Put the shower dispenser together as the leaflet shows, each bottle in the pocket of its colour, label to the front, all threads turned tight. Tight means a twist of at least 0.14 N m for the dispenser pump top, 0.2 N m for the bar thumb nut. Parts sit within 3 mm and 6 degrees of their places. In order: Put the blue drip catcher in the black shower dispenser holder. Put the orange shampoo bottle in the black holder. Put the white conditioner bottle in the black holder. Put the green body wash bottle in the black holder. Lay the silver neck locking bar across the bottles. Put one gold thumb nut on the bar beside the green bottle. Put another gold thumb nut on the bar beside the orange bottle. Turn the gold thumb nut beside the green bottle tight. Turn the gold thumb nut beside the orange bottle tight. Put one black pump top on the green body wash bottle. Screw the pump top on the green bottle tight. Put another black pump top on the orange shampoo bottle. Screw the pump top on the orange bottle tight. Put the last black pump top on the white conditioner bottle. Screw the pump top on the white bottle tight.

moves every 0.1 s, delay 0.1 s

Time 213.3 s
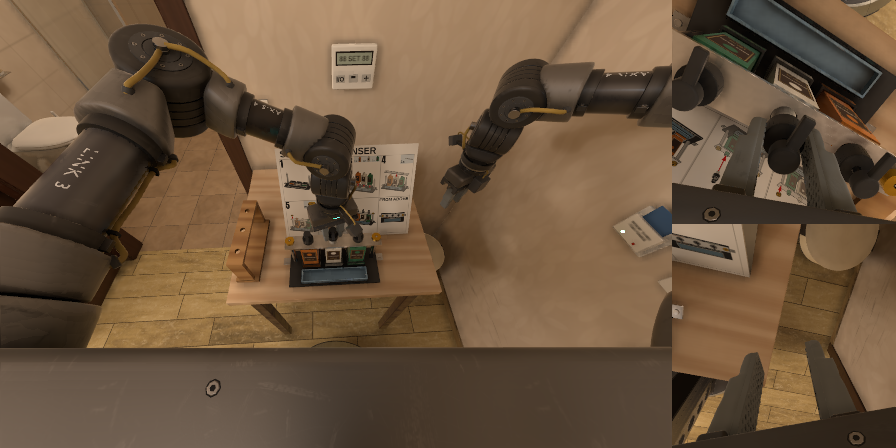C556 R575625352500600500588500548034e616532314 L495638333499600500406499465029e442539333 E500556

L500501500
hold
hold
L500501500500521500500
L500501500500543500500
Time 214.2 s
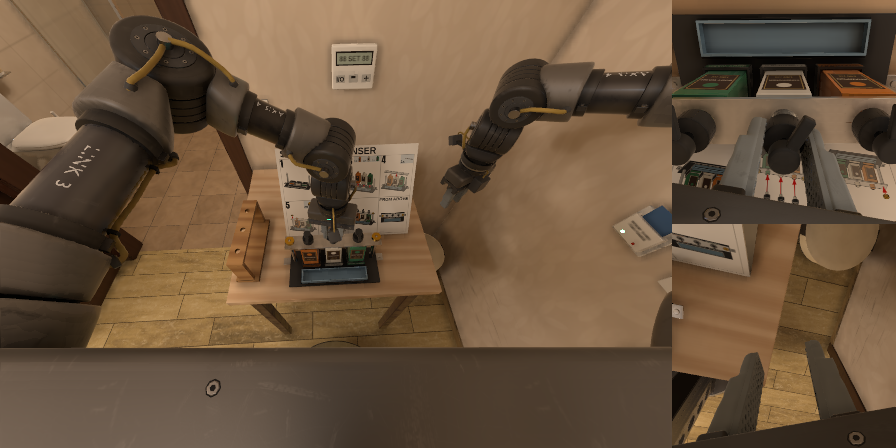C556 R575625352500600500588500548034e616532314 L495639333500600500404500528029e443536332 E500556

L500501500500558500500e509487496
L500502500500558500500
L500502500500558500500
L500502500500558500500
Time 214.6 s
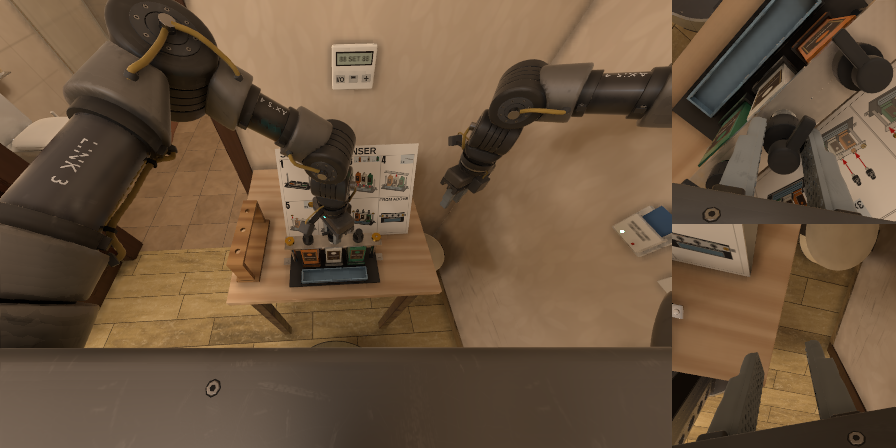C556 R575625352500600500588500548034e616532314 L495639333500600500460500592029e447530331 E500556

L500502500500558500500e505495498
L500502500500558500500
L500502500500557500500e501501500
L500502500500558500500e499502501
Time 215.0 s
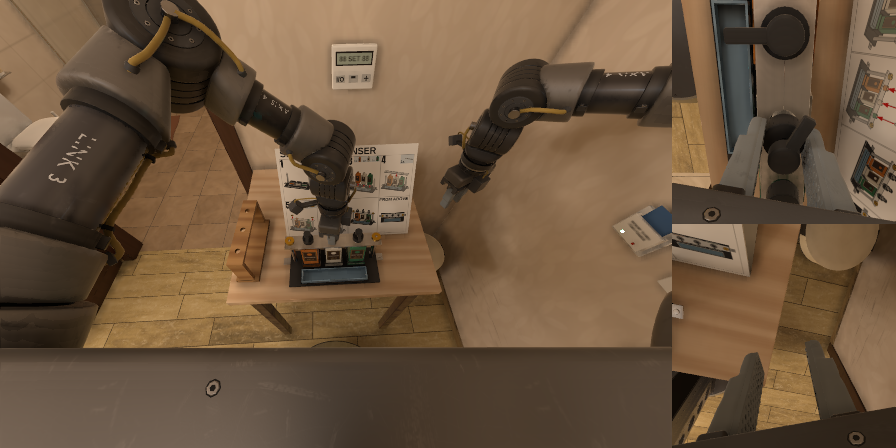C556 R575625352500600500588500548034e616532314 L495639333500600500526500597029e449528330 E500556

L500502500500558500500e497505502
L500502500500558500500e498502501
L500502500500558500500
L500502500500554500500
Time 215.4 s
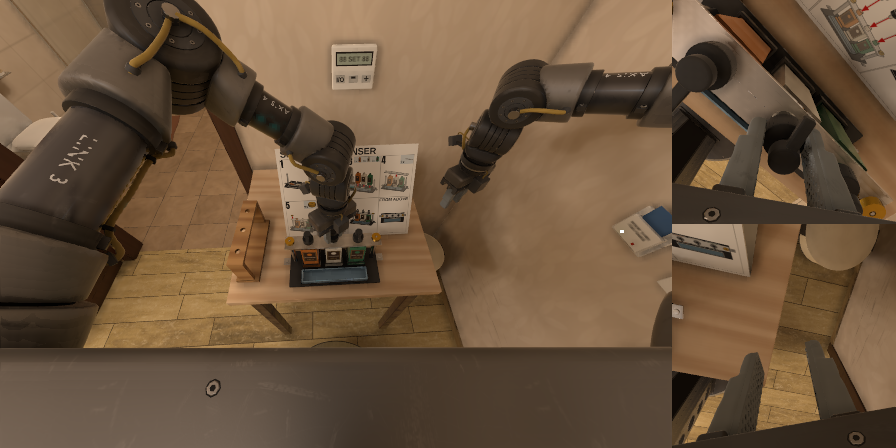C556 R575625352500600500588500548034e616532314 L495639333500600500586500551029e448529330 E500556

L500501500500536500500
L500501500500516500500
hold
hold
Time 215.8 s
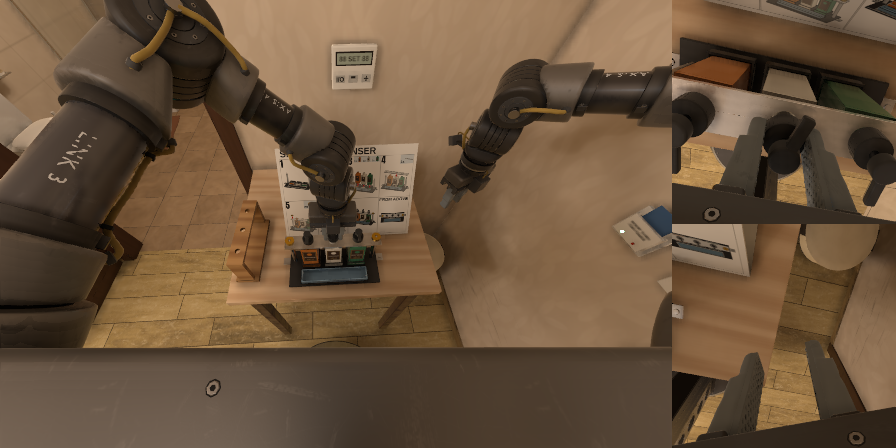C556 R575625352500600500588500548034e616532314 L495639333500600500600500502029e450527329 E500556

hold
L500501500500500500540
hold
hold
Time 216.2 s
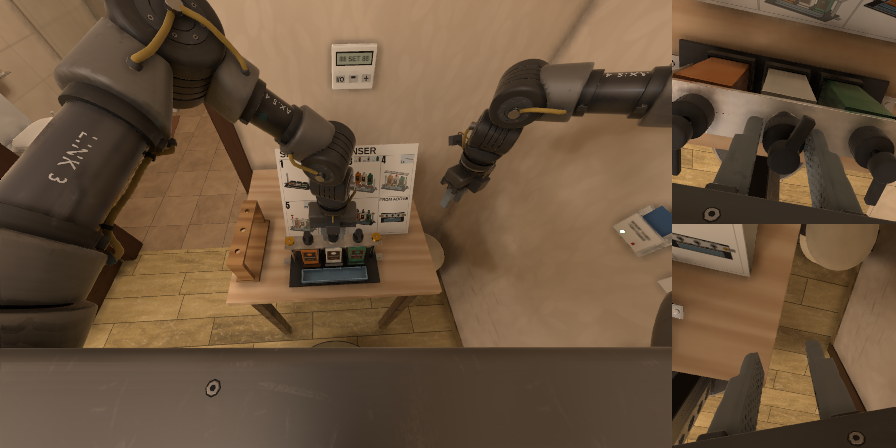C556 R575625352500600500588500548034e616532314 L495640333500600500600500502041e450527329 E500556

hold
L499500500
hold
L500500500500488500500
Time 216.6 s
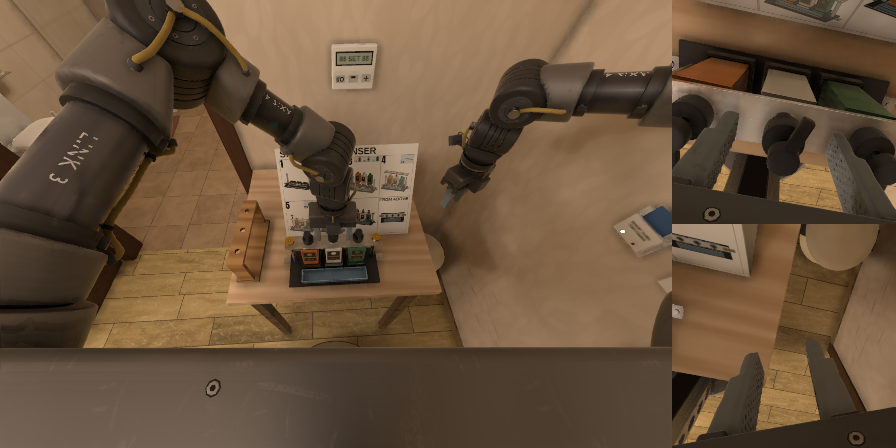C556 R575625352500600500588500548034e616532314 L495640333500600500600500502069e450527329 E500556

L500500500500466500500
L500500500500448500500
L500500500500440500500
L500499500500439500500
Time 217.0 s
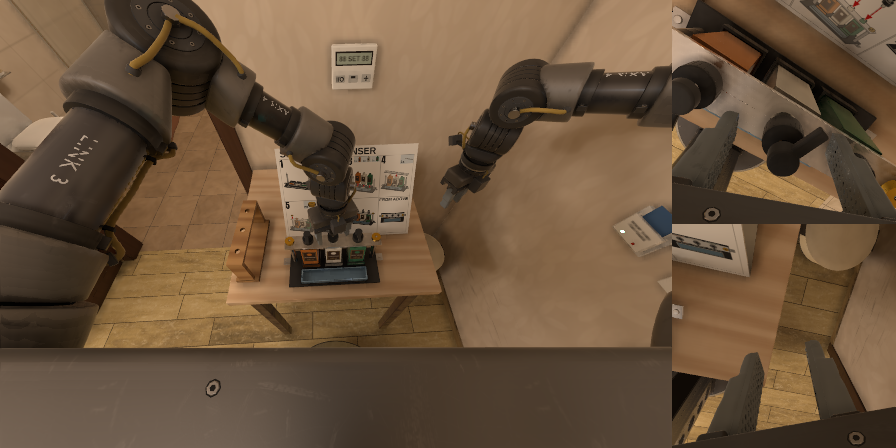C556 R575625352500600500588500548034e616532314 L495640333500600500588500548069e448529330 E500556

L500500500500439500500e493510503
L500500500500439500500
L499500500500439500500
L500499500500440500500
